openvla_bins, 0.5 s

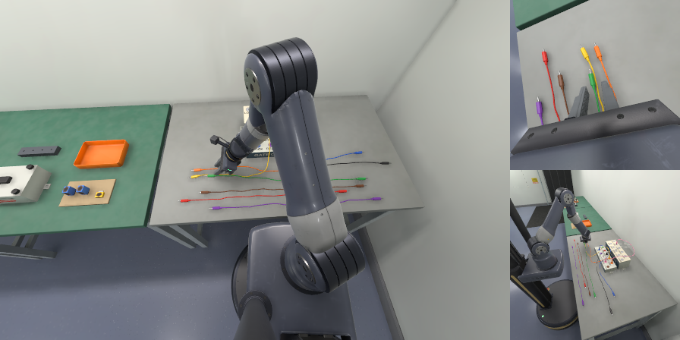R -154 -5 794, -59 41 70, -3 -87 50, 26. Base. Camera 740, 0 -50 -87

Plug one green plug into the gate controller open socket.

130 131 127 130 185 99 61 128 128 128
